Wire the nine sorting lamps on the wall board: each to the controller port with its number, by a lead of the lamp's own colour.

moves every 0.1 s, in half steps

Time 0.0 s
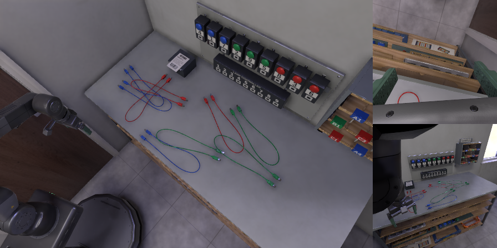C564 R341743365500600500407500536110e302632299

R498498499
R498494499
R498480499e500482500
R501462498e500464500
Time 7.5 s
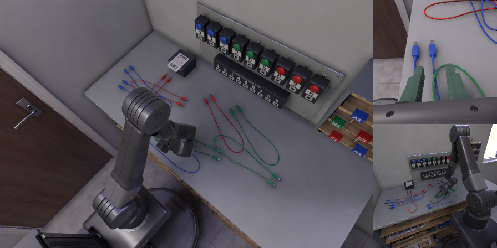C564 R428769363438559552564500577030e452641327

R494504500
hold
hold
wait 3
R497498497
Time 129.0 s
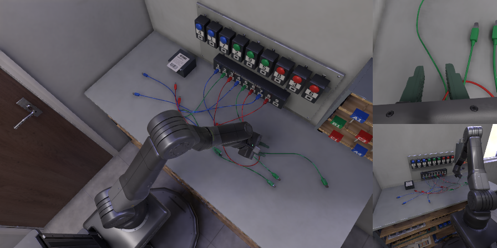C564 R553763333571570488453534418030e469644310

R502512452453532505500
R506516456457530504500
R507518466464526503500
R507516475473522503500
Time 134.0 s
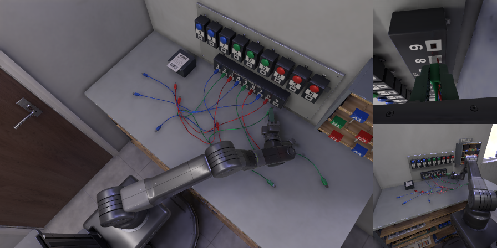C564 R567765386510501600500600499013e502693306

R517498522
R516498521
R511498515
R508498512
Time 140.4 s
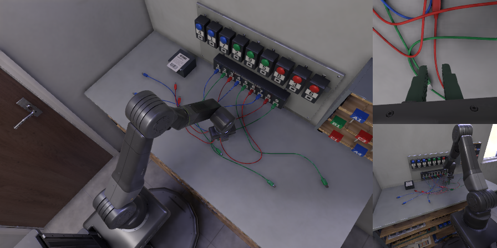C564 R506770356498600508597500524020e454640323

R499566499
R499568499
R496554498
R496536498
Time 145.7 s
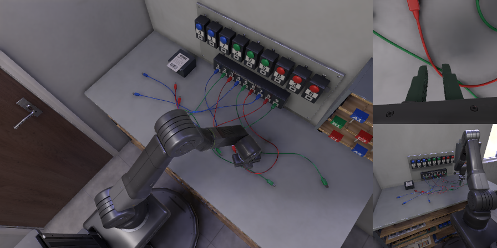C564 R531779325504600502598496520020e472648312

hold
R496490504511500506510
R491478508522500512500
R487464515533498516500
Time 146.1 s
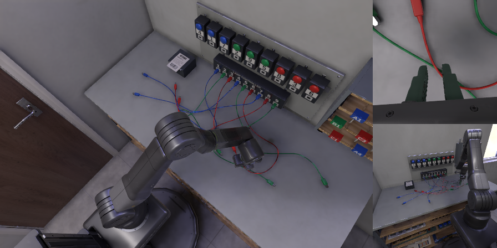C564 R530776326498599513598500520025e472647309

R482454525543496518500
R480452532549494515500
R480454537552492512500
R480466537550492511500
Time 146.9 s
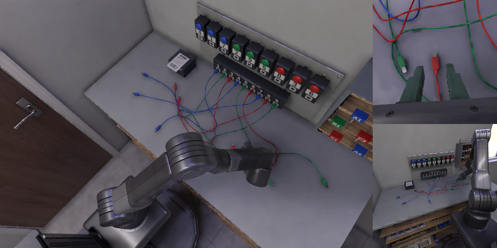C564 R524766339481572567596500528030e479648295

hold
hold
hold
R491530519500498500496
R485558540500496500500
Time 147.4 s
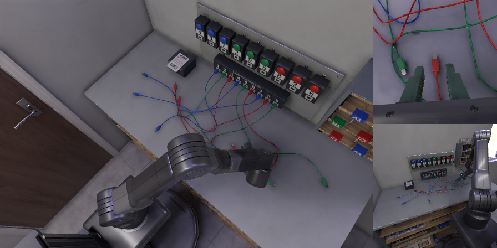C564 R523769341480571568596500528030e481650296

R487566542
R487556528500498500500
R491544514
R495534507
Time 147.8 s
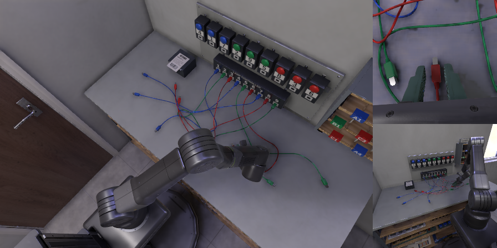C564 R521781347478571567595501530026e486659302

R497522503
R496512501
R497506500
hold
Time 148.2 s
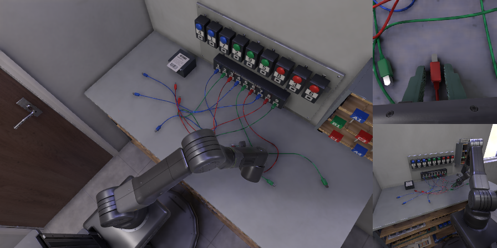C564 R521785348479571567595500530026e488661303

hold
R497500500500500500474
hold
hold
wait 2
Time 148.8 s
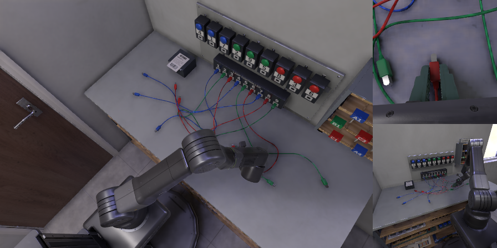C564 R521785348479571568595500530013e488661303

hold
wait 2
R497468500499502496500
R501436499496504490500
R511420501491510473500
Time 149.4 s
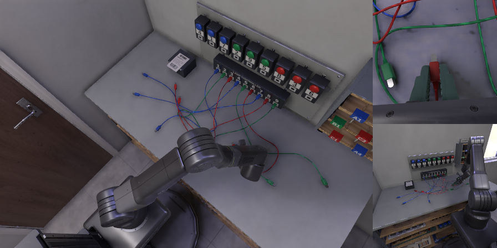C564 R521779348483572567596497528013e483655302

R524420503488514457500
R537420502487518450500
R548422502488518448500
R559426506490518447500
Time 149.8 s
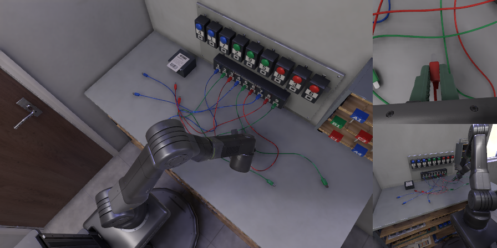C564 R529762348517578560592466518013e466639301

R565428509490520447500
R572430511491520449500
R577430511491520449500
R583432514491522449500
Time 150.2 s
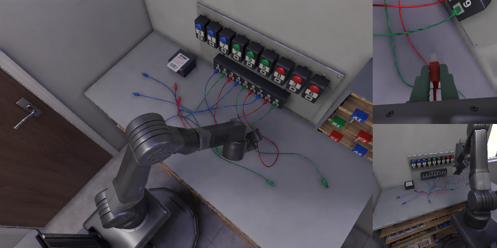C564 R543748350550570551577437511013e457633303

R586434517491524449500
R588438523491526449500
R589442527492526450500
R588448531492526450500
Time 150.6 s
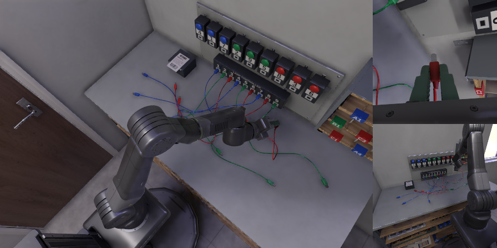C564 R565733355583544533546411504013e459637310

R585452537495528450500
R577462541497528452500
R567472541498524456500
R551482538500520465500
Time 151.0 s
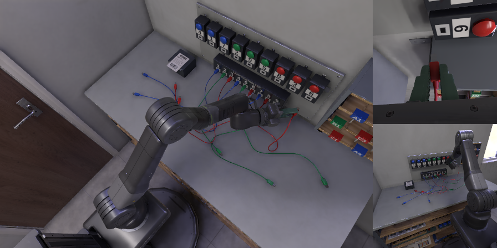C564 R582725363598513514513401501013e467649323

R533488530503516473500
R516494515502508485500
R504498504500502494500
hold
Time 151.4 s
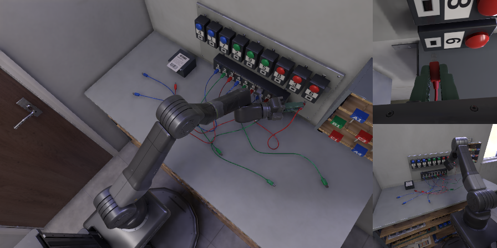C564 R587723368600500506500400499013e470657329

hold
hold
R509498510
R519498521
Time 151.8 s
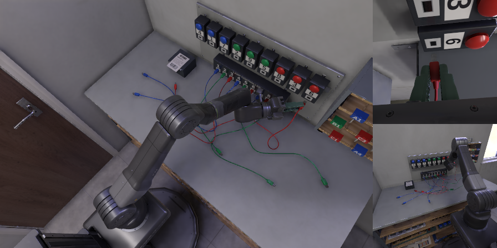C564 R588723368600500506500400499013e471658329

R517500519
R512500513
R508496512
R509498513
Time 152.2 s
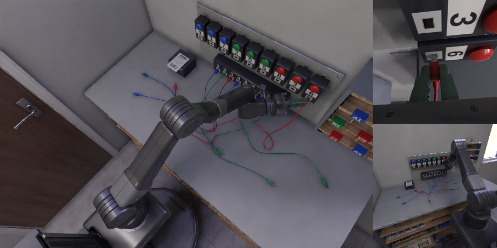C564 R592723372600500506500400499013e472661331

R512498516
R513500518500500500500
R512500516
R511500515
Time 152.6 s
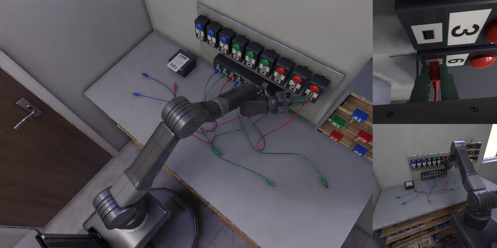C564 R593723374600500505500400499013e474664332

hold
hold
R507500507
R503500503
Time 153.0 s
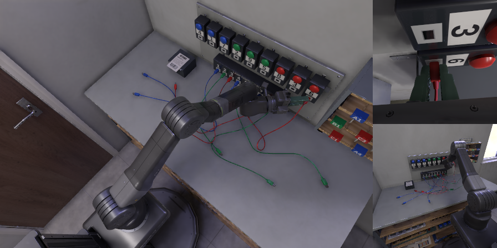C564 R593723374600500505500400499013e474664332

R499500501
R496500498
hold
hold
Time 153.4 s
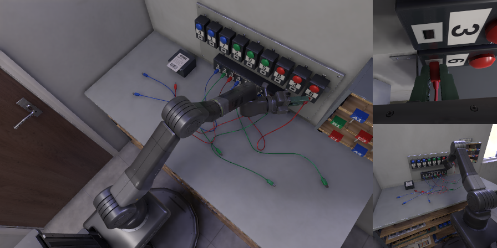C564 R593723374600500505500400499013e473663332

hold
R496500498500498500517
hold
hold
hold
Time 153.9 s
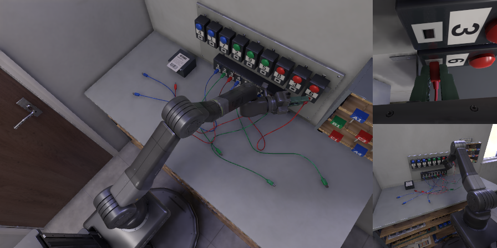C564 R593723374600499506499400499016e473663331

hold
R497496500
R489496499500500500488
R460496498
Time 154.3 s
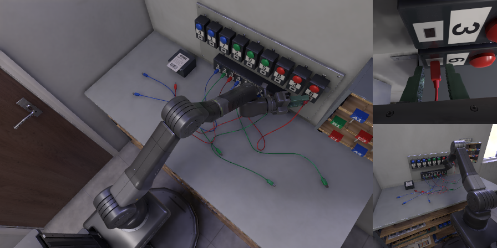C564 R592724374600500506500400499030e473662331

R428496495501500501500
R407496493503492506500
R398498492505484514500
R394504493507472526500
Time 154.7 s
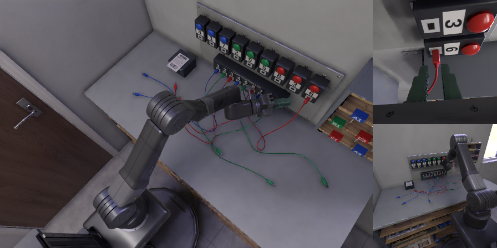C564 R574723373599505513505400498018e463651329

R390510498511464536500
R384520500511464542500
R378526505508466541500
R375530508506468543500
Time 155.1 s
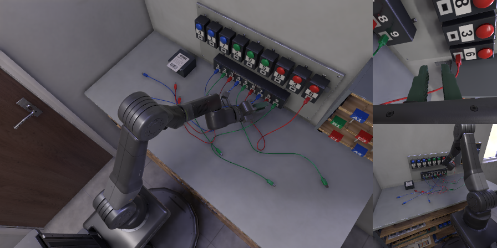C564 R549727373587530539534406496018e449635319

R375534511504472543500
R375536511501474543500
R375536514498476542500
R375538514494478541500
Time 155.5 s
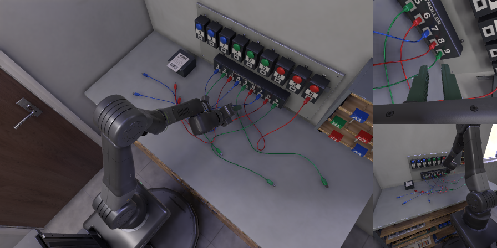C564 R522735376565553554561421504018e438627313

R378540514492478539500
R392538512490482536500
R406534510489484532500
R406536510483486532500
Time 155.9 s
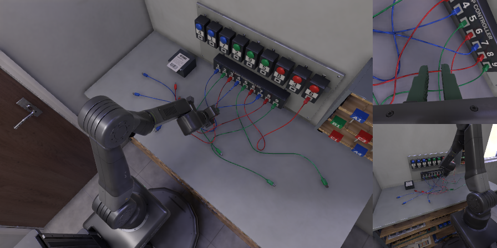C564 R498744378541571557578441519018e432625312

R395542509478486536500
R386552509473486538500
R388560507466488537500
R399564505460492533500
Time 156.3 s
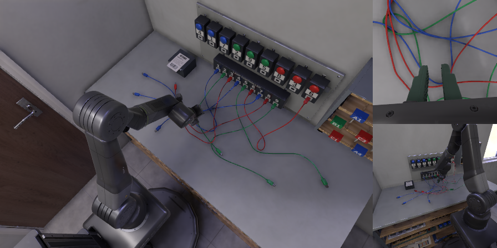C564 R475755380514589543588469536018e428626318

R419564500456496529500
R445558496458500522500
R469548496464504514500
R485534495474504507500
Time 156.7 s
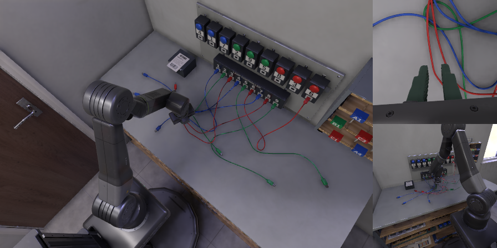C564 R462768380498599513591497541018e428634332

hold
R499502496
hold
R500498497500500500500
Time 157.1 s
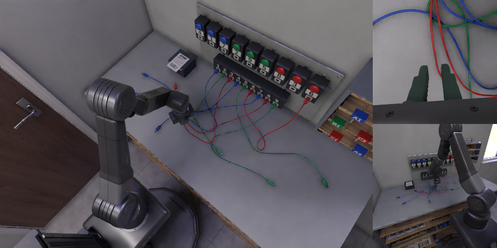C564 R461770380497600508591500541018e428636334

hold
hold
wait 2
R501500499
hold
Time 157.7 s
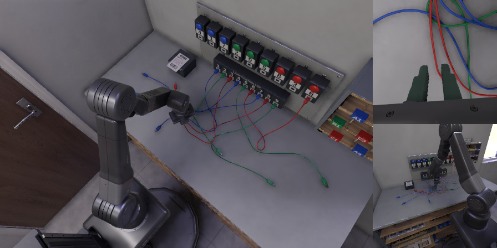C564 R462770380497600508591500541018e429636334

hold
hold
R497534497
R497570497
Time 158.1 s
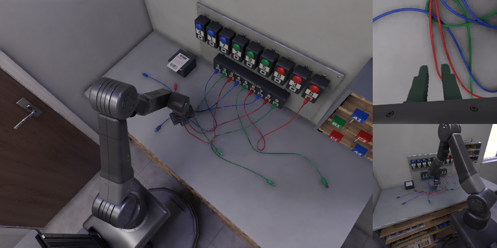C564 R461775379497600508591500541018e429637336

R499572499
R499554499
R499536496
R499524496
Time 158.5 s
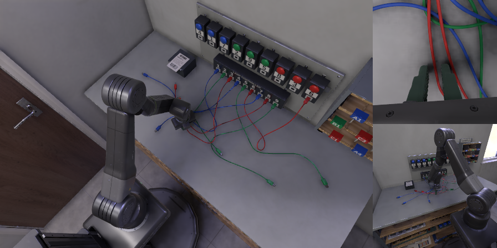C564 R461786379497600508591500541018e433645344

R500512497
hold
R500502500500500500494
hold
hold
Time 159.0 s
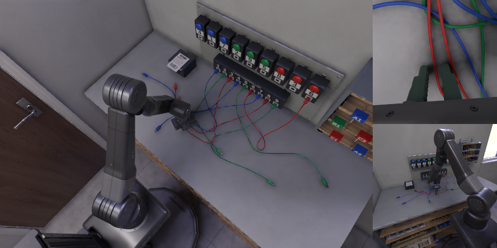C564 R461787379497600507591500541018e433646345

hold
R499502499500500500496
hold
R497502497501500501497
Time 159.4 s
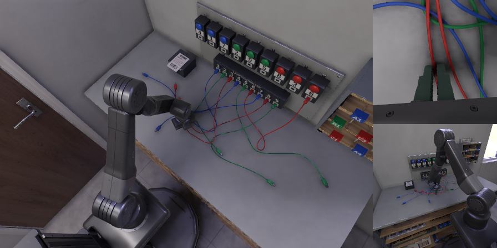C564 R462787380497600507591500541006e433646345

hold
hold
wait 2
R497502497500500500504
hold
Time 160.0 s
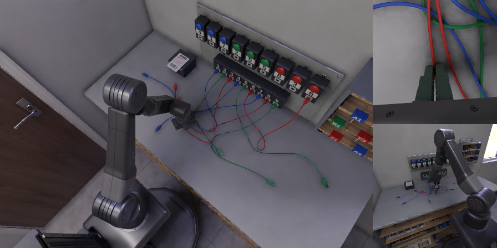C564 R462787380497600508591500541003e433646345

hold
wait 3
R499472493501500499500
R499442487504500499500
R501426486504500499500
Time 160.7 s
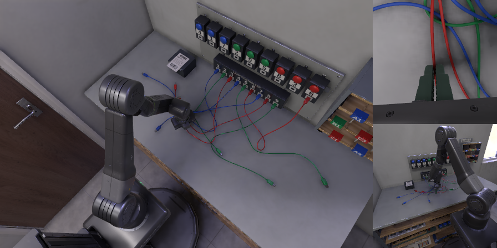C564 R462783379497600509591499541003e431641340

R499432482
R500448465
R503462446496502501500
R503468435493504501500
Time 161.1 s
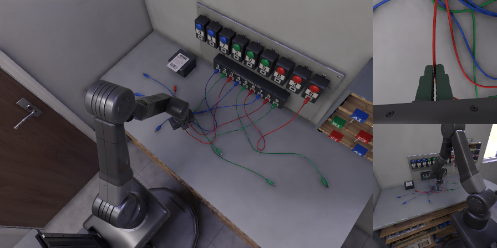C564 R462770373498599510591498541003e429633330

R503472435493502501500
R504490437491502502500
R504510437491502502500
R506520438491502502500
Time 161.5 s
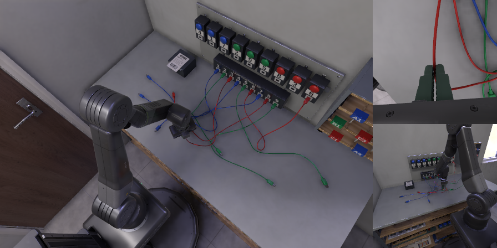C564 R463767357496600503592502539003e429629323

R506520438491502502500
R507520437493502501500
R507518437494500500500
R506518438494500500500
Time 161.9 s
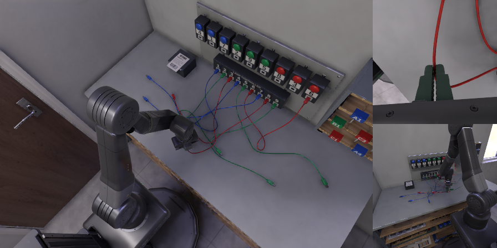C564 R465772344495600498592505538003e434630322

R504522439494502500500
R504534453496500501500
R501546469497498503500
R501554477
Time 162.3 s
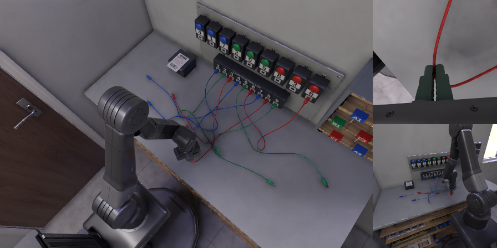C564 R465779334494600495592508537003e440634325

R501550480497500500515
R499530487
hold
hold
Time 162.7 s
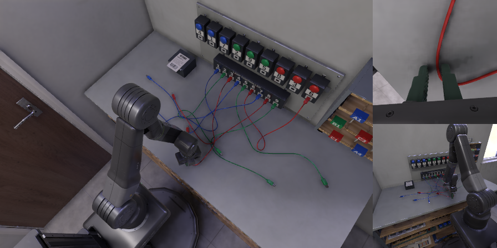C564 R466787331493600494592508537018e445639329

R499494499
R499470499
R499448499
R497460497
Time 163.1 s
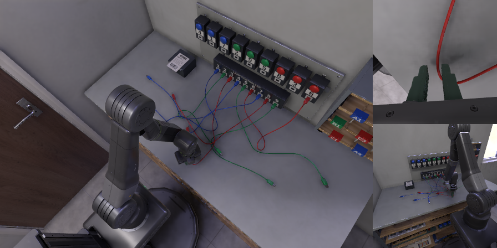C564 R466781331494600494592508537018e441634325

hold
hold
hold
hold
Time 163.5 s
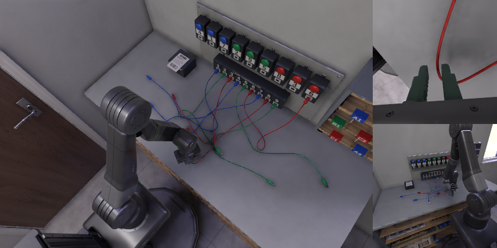C564 R466779331494600494592508537018e440633324

hold
R497494503510506508512
R495488507519512515500
R495482515528516515500
